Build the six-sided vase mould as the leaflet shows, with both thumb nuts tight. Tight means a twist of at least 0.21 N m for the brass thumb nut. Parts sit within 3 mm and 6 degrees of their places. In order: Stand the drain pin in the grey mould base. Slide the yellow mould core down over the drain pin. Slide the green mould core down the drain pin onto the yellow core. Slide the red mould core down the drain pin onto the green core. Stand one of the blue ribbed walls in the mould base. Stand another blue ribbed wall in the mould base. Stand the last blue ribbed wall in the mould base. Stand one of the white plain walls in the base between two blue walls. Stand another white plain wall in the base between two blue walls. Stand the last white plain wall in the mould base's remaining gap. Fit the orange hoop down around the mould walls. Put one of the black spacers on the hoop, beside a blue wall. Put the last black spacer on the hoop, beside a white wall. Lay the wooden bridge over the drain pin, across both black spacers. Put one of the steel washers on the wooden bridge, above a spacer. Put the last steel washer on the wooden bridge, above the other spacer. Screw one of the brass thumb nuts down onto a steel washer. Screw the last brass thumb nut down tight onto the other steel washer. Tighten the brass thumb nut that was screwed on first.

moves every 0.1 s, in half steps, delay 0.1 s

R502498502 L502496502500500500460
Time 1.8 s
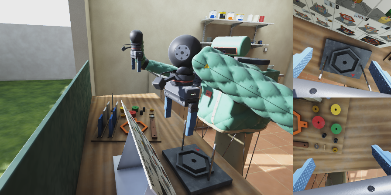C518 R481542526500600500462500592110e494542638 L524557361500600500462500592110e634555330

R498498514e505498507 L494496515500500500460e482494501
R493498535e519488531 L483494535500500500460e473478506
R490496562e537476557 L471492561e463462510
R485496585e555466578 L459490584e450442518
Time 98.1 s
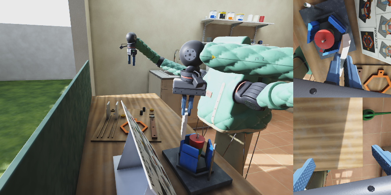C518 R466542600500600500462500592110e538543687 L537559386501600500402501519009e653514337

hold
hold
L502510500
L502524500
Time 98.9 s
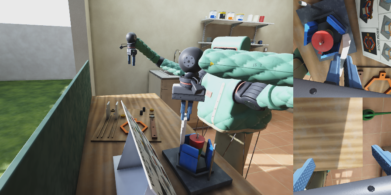C518 R467542600500600500462500592110e538543687 L536566386500600500402500519009e653518336

L504556499e487512496
L504556499e487516496
L504548499e489516496
L506536497
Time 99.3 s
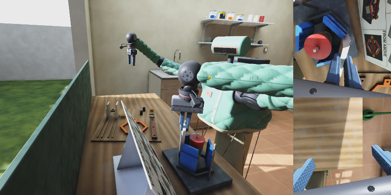C518 R467542600500600500462500592110e539543687 L537580386500600500402500519009e652521334

L508528499
L506524499
L504520499
L504518499
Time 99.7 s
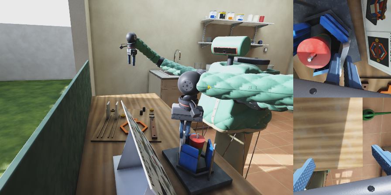C518 R467542600500600500462500592110e539543687 L537586386500600500402500519009e653523334

L502518500
L502518500
L502510500
hold
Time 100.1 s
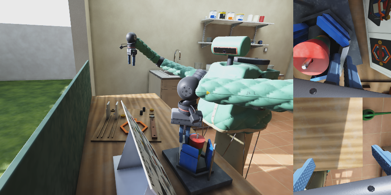C518 R467542600500600500462500592110e539543687 L537590386500600500402500519009e652525333

hold
L504500497500500500515
L504500497500500500505
hold
hold
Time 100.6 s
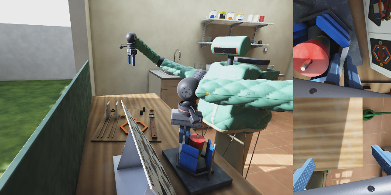C518 R467542600500600500462500592110e539543687 L537590386500600500402500519020e652525333

L502486500
L502464500e493482505
L501444504e491476507
L495432509e483470511
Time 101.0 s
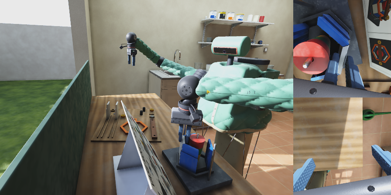C518 R467542600500600500462500592110e539543687 L537585386500600500402500519014e653522334

L481442523500500500516e464466514
L463468546500498500500e436462518
L448492565500496500500e413460524
L439500575500494500500e401462528
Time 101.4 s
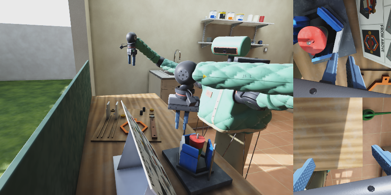C518 R467542600500600500462500592110e538543687 L531576394500600499402500518030e642514338

L436502579500494500500e394462535
L436504581502496502500e397466539
L436502581502496502500e395472541
L436502581500494502500e394476545
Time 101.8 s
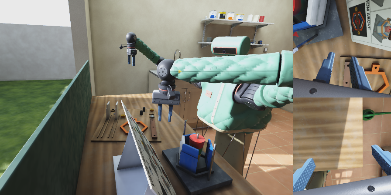C518 R466542600500600500462500592110e539543687 L516577412500600500401500514030e621506346

L436504581e395480551
L434504581500496502500e397482555
L434502579500494500500e400488556
L436502581502494500500e400492560
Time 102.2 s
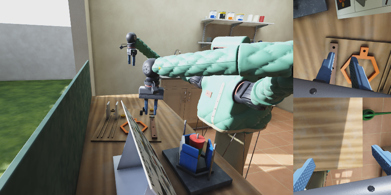C518 R466542600500600500462500592110e538543687 L501578430500600499400500510030e600501358

L438502581502496502500e406494561
L436504581500496502500e405498566
L436504579500494502500e408502569
L434502579500494502500e410506573
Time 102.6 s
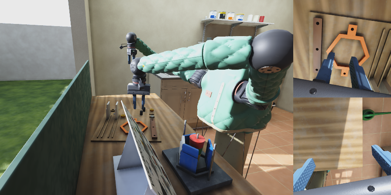C518 R467542600500600500462500592110e539543687 L485579450501600500400501505030e581499372

L434502581500496502500e413508577
L434502583500496502500e414512581
L438502579500494502500e420514580
L436502579e420518584
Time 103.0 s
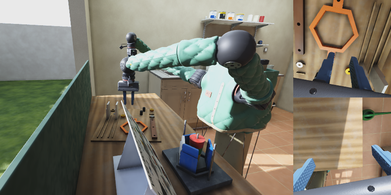C518 R467542600500600500462500592110e538543687 L470581469500600500400500501030e565499388

L437502577500496502500e426522585
L439502576500494502500e429526586
L451502562e441526574
L463500546500498502500e453522560
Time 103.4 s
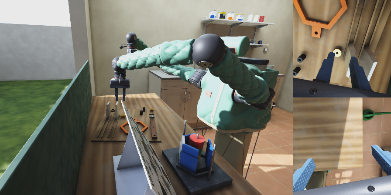C518 R466542600500600500462500592110e538543687 L458582484500600500400500498030e552502405

L480498525500498502500e468518540
L493496509
hold
hold
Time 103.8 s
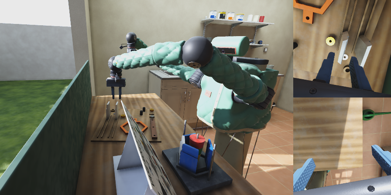C518 R467542600500600500462500592110e538543687 L453582489500600500400500497030e550503409

hold
L502514500
L502532498
L504540497
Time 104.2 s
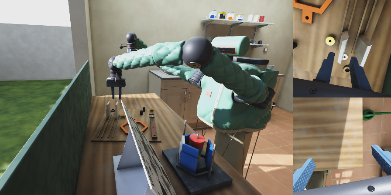C518 R467542600500600500462500592110e538543687 L453584489500600500400500497030e549505408

L504536497
L504526499e483522511
L504516499e486518512
L504506499e486516512
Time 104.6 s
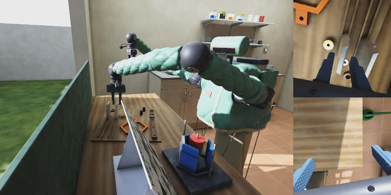C518 R467542600500600500462500592110e538543687 L453592489500600500400500497030e548507408

Le487516510
L502496498502500500470
L502498498
L502498500500500500500
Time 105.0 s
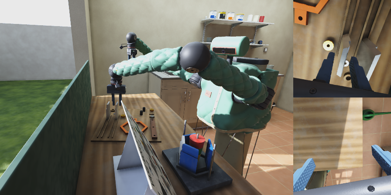C518 R467542600500600500462500592110e538543687 L453593489500600500400500497009e548508408

hold
L504494499
L504480499
L502464498
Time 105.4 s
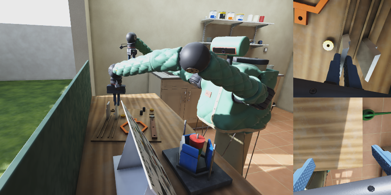C518 R467542600500600500462500592110e538543687 L453592489500600500400500497009e548507408

L502456498e496492515
L504458499
L504470501
hold
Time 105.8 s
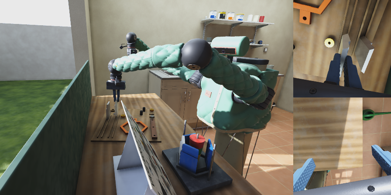C518 R467542600500600500462500592110e538543687 L453584489500600500400500497009e550504408

hold
hold
L504474497
L504448497
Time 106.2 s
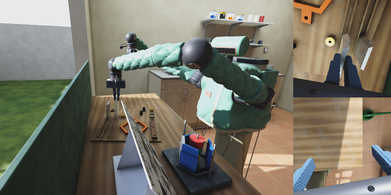C518 R466542600500600500462500592110e538543687 L453582489500600500400500497009e550503408

L506424497e503480516
L509410494500502500500e506474515
L523420482500510500500e514480496
L539444465500520500500e522490474
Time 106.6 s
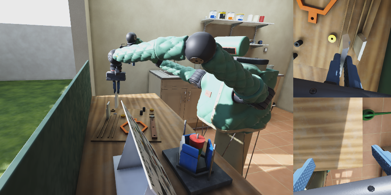C518 R467542600500600500462500592110e538543687 L455567488500600500400500499009e554496407

L549466454500528500500e526500457
L557478448500534500500e528508447
L561484448500536500500e530510445
L563486450500536498500e532512446
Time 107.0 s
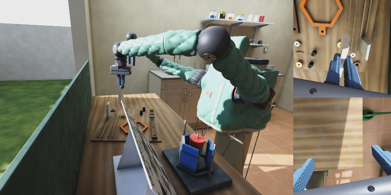C518 R467542600500600500462500592110e538543687 L465561478499600500402499522009e564495394

L563484450500538498500e534512446
L561484448500536500500e534514448
L560486446500536500500e536516448
L561486448500536498500e537518450
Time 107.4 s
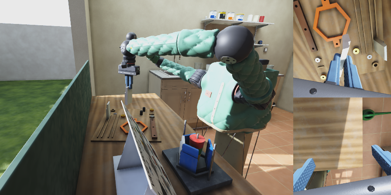C518 R467542600500600500462500592110e538543687 L480558465499600500414500551009e575496380

L561484448500536498500e539518451
L560486446500536498500e541518451
L561486448500538500500e543520451
L561484450500536500500e543520455
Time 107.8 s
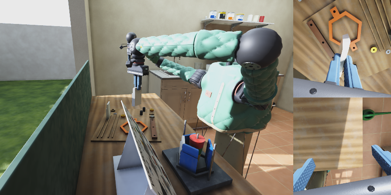C518 R467542600500600500462500592110e538543687 L491556455500600500429500570009e586499368

L561486448500536498500e544522457
L561486448500536498500e544524457
L561486448500536498500e546524458
L560484446500536500500e550524460
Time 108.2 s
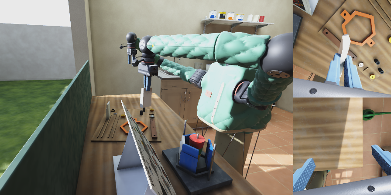C518 R467542600500600500462500592110e538543687 L504553444500600500451500587009e599503357

L561484448500536500500e551526462
L563484448500536498500e551524464
L563486448500536498500e551528464
L561486448500536500500e551530466
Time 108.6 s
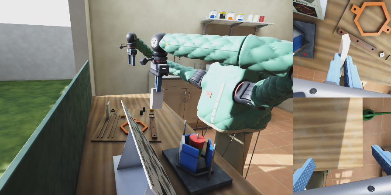C518 R467542600500600500462500592110e539543687 L517551432500600500478500597009e613508348

L559486448500536500500e554528469
L559486448500536498500e554528471
L561488448500536498500e554528473
L561488448500536500500e556532473
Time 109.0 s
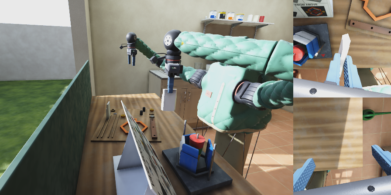C518 R467542600500600500462500592110e539543687 L529548420500600500505500600009e627514340

L562490446500536500500e559534474
L562494446500536500500e559534478
L561496448500536498500e558532481
L559496448500536498500
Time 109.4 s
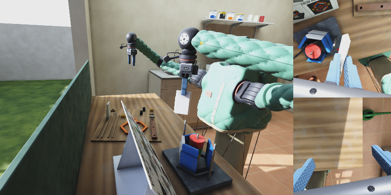C518 R467542600500600500462500592110e539543687 L544547407500600500536500593009e643522335

L559500450500536500500
L557506452500534500500
L545508463500526500500
L528512475500518500500
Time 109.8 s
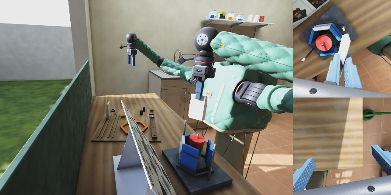C518 R467542600500600500462500592110e539543687 L554548398500600500556500583009e656530332

L523524480500516500500
L522536482500514500500
L514540488e516516497
L507536495
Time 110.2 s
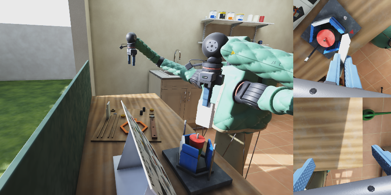C518 R467542600500600500462500592110e538543687 L558555394500600500565500576009e662535330

L504522499500500500500
hold
hold
hold
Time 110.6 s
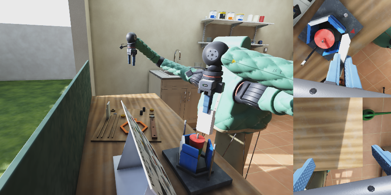C518 R467542600500600500462500592110e538543687 L559559394500600500565500576009e663536330

hold
hold
L504510499
L504524499
L502528498
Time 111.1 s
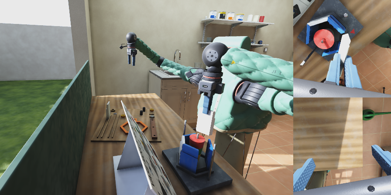C518 R467542600500600500462500592110e538543687 L559562394500600500565500576009e663537330

L502526498
L504536499
L504548499
L504558499
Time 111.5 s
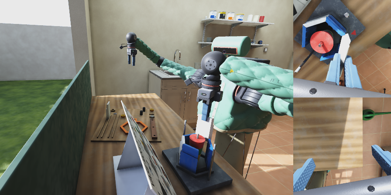C518 R467542600500600500462500592110e538543687 L559571394501600500565500576009e664541329

L502556500e500514498
L502546498
L502534498
L502528498
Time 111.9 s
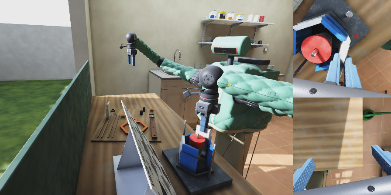C518 R467542600500600500462500592110e538543687 L559581393501600500565500576009e665544329

L500524498
L500522498
L502518498
L504518499
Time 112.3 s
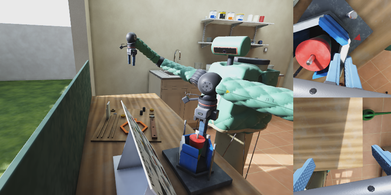C518 R467542600500600500462500592110e538543687 L558587393501600500565500576009e666546329

L504518499
L502510500
hold
L502498500
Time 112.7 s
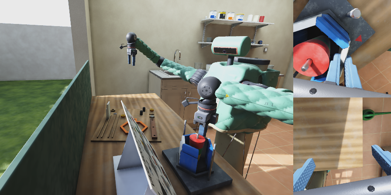C518 R467542600500600500462500592110e538543687 L558590393501600500565500576009e666547329

hold
L502498500498502500514
L502498500498502500505
L502498500500500500500
hold
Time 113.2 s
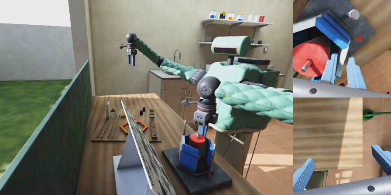C518 R467542600500600500462500592110e538543687 L558590393501600499566500575014e665547329

hold
L504498499
L504494499
L502476500
L500454500
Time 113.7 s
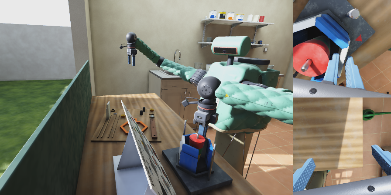C518 R467542600500600500462500592110e538543687 L558588393501600499566500575014e665546329

L497434505e480470503
L491428509500502500516
L486442512500504500500
L482466515500506500500
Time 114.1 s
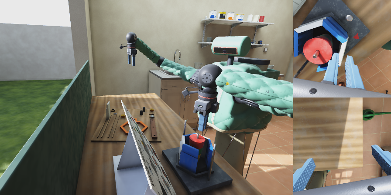C518 R467542600500600500462500592110e539543687 L557575395500600499567500575026e661540329

L475476520500506500500
L468480527500508500500
L450484540500512500500
L432490555500514502500e401468514
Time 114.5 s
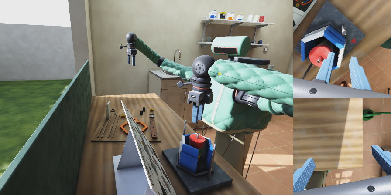C518 R467542600500600500462500592110e539543687 L550570400501600499571500571030e649536331

L421496563500516502500e392466519
L419500565500516500500e386470524
L420504567500516500500e385476528
L421506563500516502500e390480534
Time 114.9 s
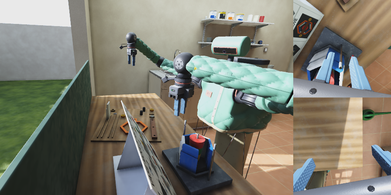C518 R466542600500600500462500592110e539543687 L532570414501600499579500562030e626528336

L423508561500516502500
L423508563500516502500
L423508563502516502500
L423508563502516502500e400496548
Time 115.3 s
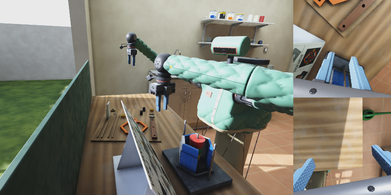C518 R467542600500600500462500592110e539543687 L514572429501600499586500551030e604526345

L421508563500516502500e401492554
L419506565500516502500e400498558
L423508563500516502500e404504560
L421508563500518502500e405508564
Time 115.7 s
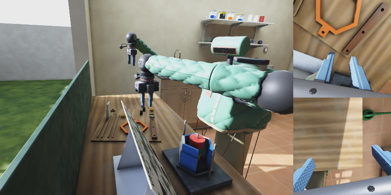C518 R467542600500600500462500592110e539543687 L494575445501600500592500539030e584525357

L419508565500518502500e407510567
L421508563500516502500e412510571
L423508563500516502500e415512574
L421506563500516502500e417514578
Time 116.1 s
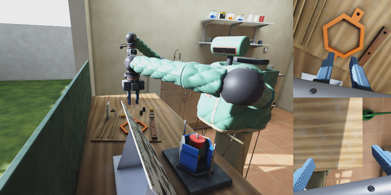C518 R467542600500600500462500592110e539543687 L476578460501600500596500527030e566525371

L419506565500516502500e418516584
L421506563500516502500e422518585
L423508561500516502500e429518586
L423508561500516502500e430520592
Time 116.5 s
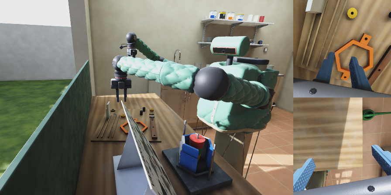C518 R467542600500600500462500592110e538543687 L457580475501600500599499515030e551528389

L425506561500516502500e432524596
L430504556500514502500e438522595
L446504543500510502500e452522579
L466502528500508502500e467516558
